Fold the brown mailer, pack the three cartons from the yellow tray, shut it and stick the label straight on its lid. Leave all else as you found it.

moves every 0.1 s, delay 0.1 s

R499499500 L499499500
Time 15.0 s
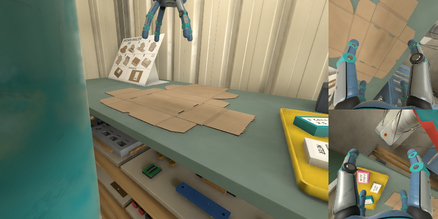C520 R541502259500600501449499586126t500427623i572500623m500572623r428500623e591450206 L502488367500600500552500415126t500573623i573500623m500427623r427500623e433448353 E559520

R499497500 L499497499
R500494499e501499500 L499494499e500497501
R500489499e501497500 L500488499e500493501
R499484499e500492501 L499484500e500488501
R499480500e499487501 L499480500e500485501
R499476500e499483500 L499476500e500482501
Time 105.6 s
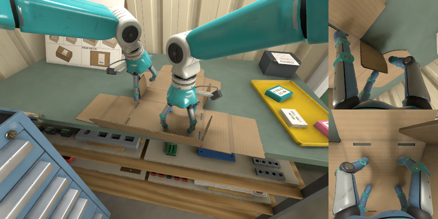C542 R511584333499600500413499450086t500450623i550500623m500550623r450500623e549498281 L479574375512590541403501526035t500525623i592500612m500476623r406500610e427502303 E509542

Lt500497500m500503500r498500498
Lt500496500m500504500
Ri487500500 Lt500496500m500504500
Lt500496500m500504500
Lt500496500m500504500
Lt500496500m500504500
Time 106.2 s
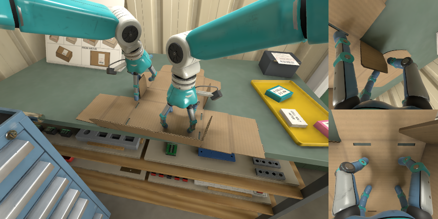C542 R511584333499600500413499450086t500450623i550500623m500550623r450500623e549498281 L479574375512590541403501526024t500519623i592500612m500481623r406500611e427502303 E509542

Lt500496500m500504500
Lt500496500m500504500
Lt500496500m500505500
Rr491500500 Lt500496500m500505500
Lt500496500m500505500
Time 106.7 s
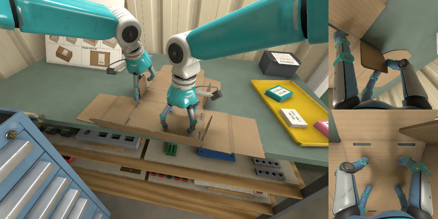C542 R511584333499600500413499450086t500450623i550500623m500550623r450500623e549498281 L479574375512590541403501526012t500513623i592500612m500487623r406500611e427502303 E509542

Lt500496500m500505500
Lt500496500m500505500
Ri487500501 Lt500496500m500505500
Lt500496500m500505500
Lt500496500m500505500
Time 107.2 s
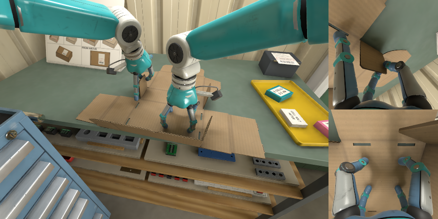C542 R511584333499600500413499450086t500450623i550500623m500550623r450500623e549498281 L479574375512590541403501526001t500507623i592500612m500493624r406500611e427502303 E509542

Lt500496497m500508495
Lt500486490i502500499m500522483r500500499
Lt500478482i499500501m500532470r502500502
Rr492500501 Lt500476481i496500503m500532469r505500504
L500500501i494500504r505500504
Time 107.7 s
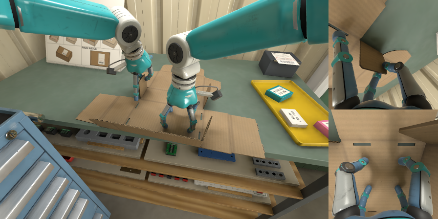C542 R511584333499600500413499450086t500450623i550500623m500550623r450500623e549498281 L479574375512590541403501526000t500506622i592500612m500496622r409500613e427502303 E509542

Li495500504m500532470r505500503
Li494500504r504500503
Li494500504r503500502
Ri486500501 Li497500502r504500502
Li497500501r502500501
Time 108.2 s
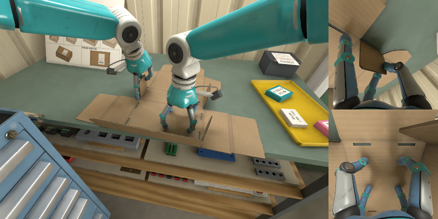C542 R511584333499600500413499450086t500450623i550500623m500550623r450500623e549498281 L479574375512590541403501526000t500506622i584500618m500496622r415500617e427502303 E509542

Li498500501r502500501
Li498500501r504500502
Li496500502
hold
Lr503500501
hold
Li498500501m500532471r503500501
hold
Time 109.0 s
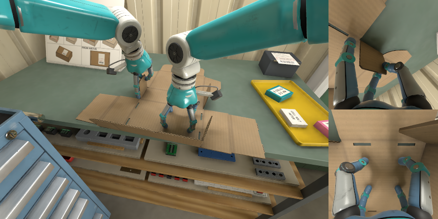C542 R511584333499600500413499450086t500450623i550500623m500550623r450500623e549498281 L479574375512590541403501526000t500506622i577500622m500496622r424500621e427502303 E509542

hold
Li498500501r505500501
Rr491500500 Lr510500503
Lr510500503
Lr510500502
Lr508500501
Lr507500501
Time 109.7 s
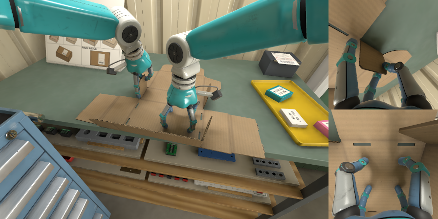C542 R511584333499600500413499450086t500450623i550500623m500550623r450500623e549498281 L479574375512590541403501526000t500506622i575500622m500496622r438500625e427502303 E509542

Lr507500500
Ri486500500
hold
hold
L495496495501501495500e479498500
Rr492500501 L491492489503502490500
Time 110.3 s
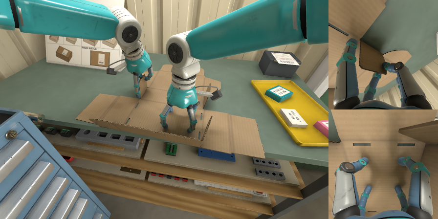C542 R511584333499600500413499450086t500450623i549500623m500550623r450500623e548498281 L478573374515590542404503527000t500505622i575500622m500496622r444500625e424501303 E509542

L490491484505502493500
L494493481506501499500
L497495478507500501500
L497498477507499501500
L496501476507499501500
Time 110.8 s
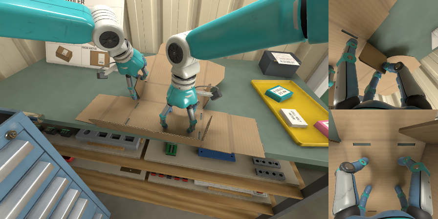C542 R510584333499600500414499450086t500450623i550500623m500550623r450500623e549498281 L476569366520583552404505529000t500505622i575500622m500496622r444500625e408502300 E509542

L497504476506499501500
Ri487500501 L497507477504498501500
L498509478502497501500
Rr493500500 L497512479
L497515480500498501500
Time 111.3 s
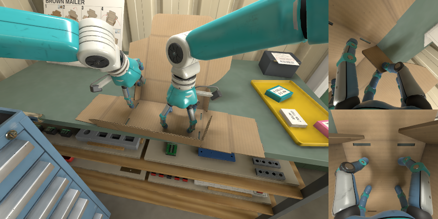C542 R511584333499600500414499450086t500450623i549500623m500550623r450500623e549498281 L474569354517577561403501526000t500505621i575500622m500495622r444500625e403507296 E509542

L497518483502499500500
L498519486503499499500
L498516492
Ri489500501
R500510500501500501500r495500501 Li502500499r505500499
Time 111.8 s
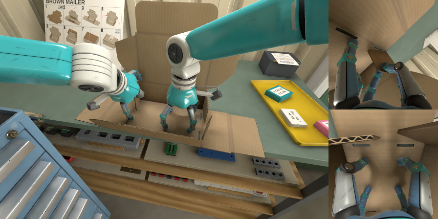C542 R511584333499600500414499450086t500450623i548500623m500550623r448500623e548498281 L474573348516575564403500524000t500504621i573500623m500495623r444500625e401512292 E509542

Ri490500501 L499509501500500500500i504500498
Rr496500501 Li506500497r505500499
Ri491500501 Li508500495r504500499
R500506500t500504500i490500501m500495501r501500501 Li509500495
R500488500500500501500t500512500i486500500m500487500r511500500e514485509 Li511500494
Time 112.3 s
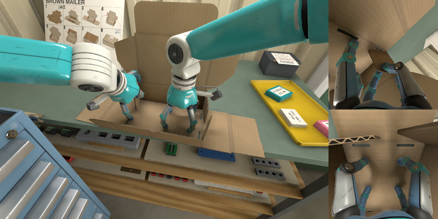C542 R511584333499600500414499450085t500451623i547500623m500549623r448500623e550498281 L474573348517575564403501525000t500504621i573500622m500495623r452500623e401512292 E509542

R501466499i488500500r511500500e525467517
R504449496t500511500m500488500r510500500e534453518
R507446489501500500500t500505500i495500500m500495500r512500500 L499509500
R515457479503500499500t500505500i496500500m500495500r510500500
R523470469505500498500t500504500m500496500r506500499
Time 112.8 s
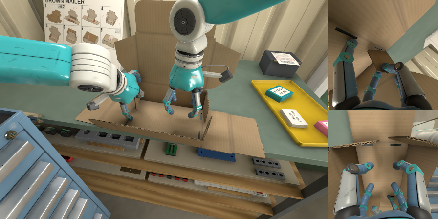C542 R514562327499600503414501449057t500465623i534500623m500535623r464500624e567476288 L474573348517575565403501525000t500504621i575500621m500495623r452500623e401512292 E509542

R530479462506500497500i497500500r503500499
R533484458507500497500t500507498i490500498m500491498r509500498
R524491468505500498500t500501500i499500500m500499500r501500500
R510497486t500499500
Ri504500501
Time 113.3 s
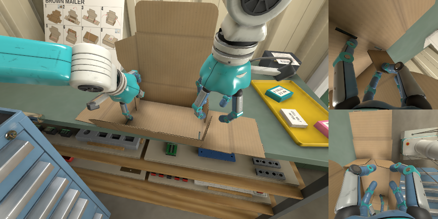C542 R527555312503599514414510450047t500470623i529500623m500530623r469500623e582462287 L474573348517574565403500525000t500504621i575500621m500495623r452500623e401512292 E509542

hold
hold
hold
hold
R499501502
hold
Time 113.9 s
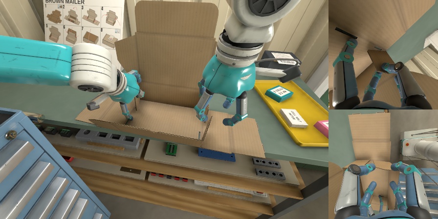C542 R526555312503599513414509450050t500468623i531500623m500531623r468500623e582463287 L474573348517575565403501525000t500504621i575500621m500495623r452500623e401512292 E509542

hold
R500501501
R500509503
R500518504
R500522505e491515502
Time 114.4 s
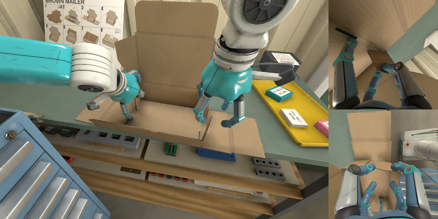C542 R526559313503599513414509450050t500468623i531500623m500531623r468500623e581466287 L474573348517575565403501525000t500504621i575500621m500495623r452500623e401512292 E509542

R499523504
R499523504
R500522504
R500513503
hold
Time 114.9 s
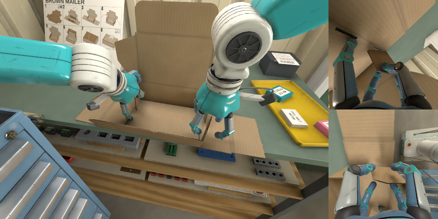C542 R526570314503599513414509450050t500468623i531500623m500531623r468500623e578474288 L474573348517575564403500525000t500504621i575500621m500495623r452500623e401512292 E509542

R500499501
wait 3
Rt500504500i495500500m500495500r505500500
hold
Rt500504500i494500500
Rt500504500i494500500m500495500r505500500
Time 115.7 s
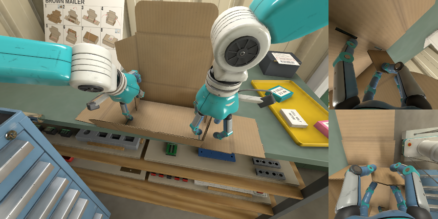C542 R526570314503599513414509450041t500473623i526500623m500527623r473500623e578474288 L474573348517575565403501525000t500504621i575500621m500495623r452500623e401512292 E509542

Rt500504500i494500500m500495500r505500500
Rt500504500i494500500m500495500
Rt500504500i494500500m500495500r505500500
Rt500504500i494500500m500495500r505500500
Rt500504500i494500500m500495500r505500500
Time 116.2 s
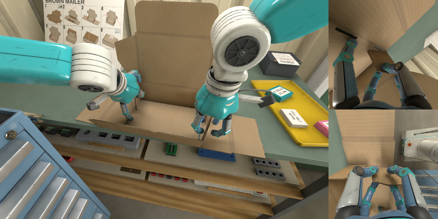C542 R526570314503599513414509450029t500478623i519500624m500520623r479500623e578474288 L474573348517575565403501525000t500504621i575500621m500495623r452500623e401512292 E509542

Rt500504500i494500499m500495500r505500500
Rt500504500i494500499m500495500r505500500
Rt500504500i494500500m500495500r505500500
Rt500504500i495500500m500495500r505500500
Rt500505500i495500500m500495500r505500500
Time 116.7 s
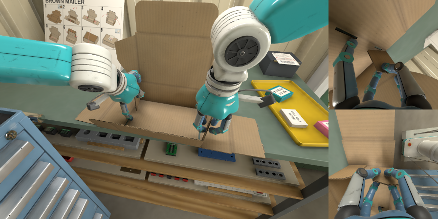C542 R526570314503599513414509450016t500484623i511500623m500514623r486500623e578474288 L474573348517575565403501525000t500504621i575500621m500495623r452500623e401512292 E509542

Rt500505500i494500500m500494500r505500500
Rt500499500i494500500m500499499r505500500
Rt500498500i500500499m500500499r506500500
Rr506500500
Rt500501499i498500498m500498499r503500499
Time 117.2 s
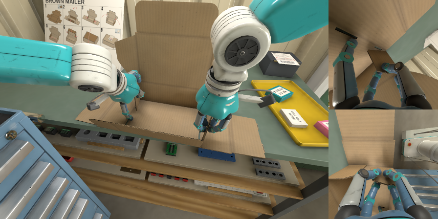C542 R526570315503599513414509450015t500485623i509500624m500513624r492500624e578474288 L474573348517575564403501525000t500504621i575500621m500495623r452500623e401512292 E509542

Rt500507497i487500494m500489495r509500494
Rt500513493i478500488m500481489r516500488
Rt500516491i474500483m500477485r522500484
Rt500513493
Rt500511494
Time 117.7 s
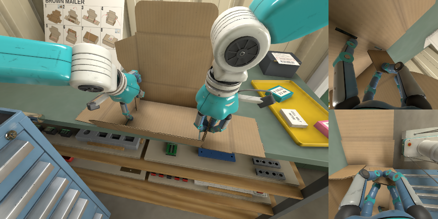C542 R526570314503599513414509450007t500490621i506500623m500510623r494500622e578474288 L474573348517575564403501525000t500504621i575500621m500495623r452500623e401512292 E509542

Rm500478485r520500485
Rr520500486
Rr521500485
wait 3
Ri475501482r520501486
hold
hold
Ri475501482r521501485
Rt500510494i475501482r521501486
Ri475501482r520501486
Ri475501482r520501486
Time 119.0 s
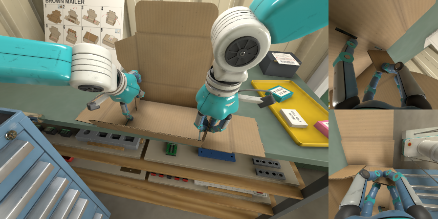C542 R526570314503599513414509450007t500490621i506500623m500510623r494500622e578474288 L474573348517575564403501525000t500504621i575500621m500495623r452500623e401512292 E509542

Ri475502482m499477485r521502485 L499507501499498501500
Ri475502482m499477485r521502485 L501503502498494502500
Ri475502482m499477485r521502486 L500501502496495502500
Ri475502482m499478485r520502486 L498502501494501502500i494500504
R498499497500501499500i474502481m499478485r520502486 L495503500494505501500i492500505
R495499492500503499500i474502482m499478485r521502486 L495504498496506501500i493500504
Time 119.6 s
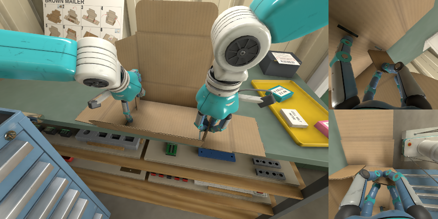C542 R526570314503599513414509451007t500490621i506500623m500510623r493500622e578474287 L474573348514579560403500523000t500504621i579500620m500495623r452500623e402510293 E509542

R492499488500504500500i474502481m499478485r520502486 L496504497498505501500
R491500487500505500500t500509495i474502481m499478485r520502486 L497503497499505501500
R493500489500504500500i474502481m499478485r520502486 L498503498500504501500
Ri474502480m499478485r520502486
Ri474502480m499478485r520503486 L498504499502500499500
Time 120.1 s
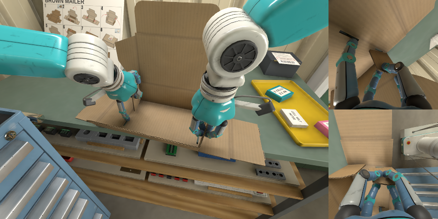C542 R523570310504599513410510457006t500490621i506500623m500510623r493500622e576474288 L473573347519579558405500531000t500504621i574500622m500495623r452500623e399509293 E509542

Ri474502480m499478485r520503486 L499507499507500498500
Ri474503480m499479485r520503486 L498508498508500498500
Ri474503480m499478485r520503486 L498507499504500499500
Ri474503480m499478485r520503486 Li501500500
Ri474503480m499478485r519503486
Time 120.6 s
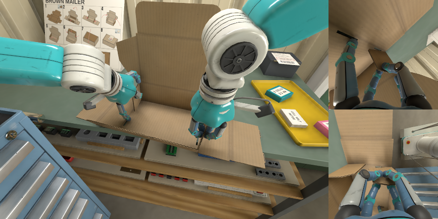C542 R523570309504599513410510457006t500490621i506500623m500510623r493500622e576474288 L473573347522575563405501532000t500505621i575500622m500495623r452500623e398511291 E509542

Ri473503480m499478485r519503486
Rt500504498i485502491m499488493r510502494
Rt500499500i499500500m500499500r500500501
Rt500498500i501500500m500502500r499500500 Li502500499
Rt500497500i503500500m500503500r498500500
Rt500497499i503500499m500504499r497500499
Rt500491501i512500499m500509500r488500500
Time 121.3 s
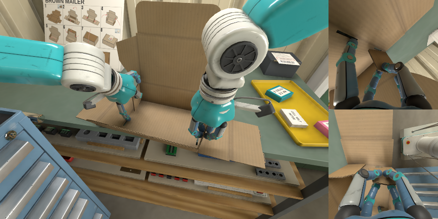C542 R523570309504599513410510457012t500487621i509500624m500512623r491500623e576474288 L473573347521575563405501532000t500505621i575500622m500495623r452500623e398511291 E509542

Rt500480501i523500498m500519500r477500499
Rt500477501i526500499m500522500r475500500
Rt500486501i518500501m500516501r482500501
Ri509500501r491500501
hold
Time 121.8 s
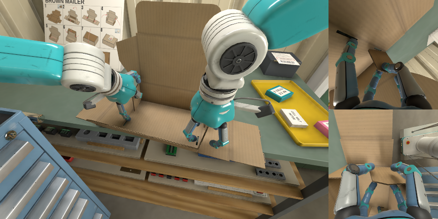C542 R523571309504599513410510457056t500464623i534500623m500534623r466500623e576474288 L473573347521575563405501532000t500505621i575500622m500495623r452500623e398511291 E509542

hold
hold
hold
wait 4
R500480499
R501462496
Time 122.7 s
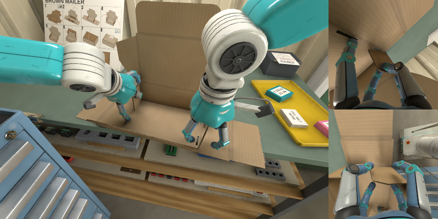C542 R523570309504599513410510457058t500464623i535500623m500535623r465500623e577472288 L473573347521575563405501532000t500505621i575500622m500495623r452500623e398511291 E509542

R509459489e515466498 Le501508495
R518466481e521468495 Le501505497
R527474476499501500500
R529482475
R519489484
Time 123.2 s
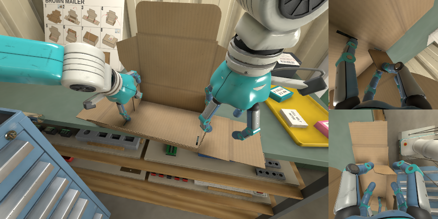C542 R531552300504599513410509457058t500464623i535500623m500535623r465500623e589457284 L473573347521575563405501532000t500505621i575500622m500495623r452500623e398510291 E509542

R506496495
hold
hold
Ri501500500m500501500r499500500
Rt500495501i509500501m500506501r491500501
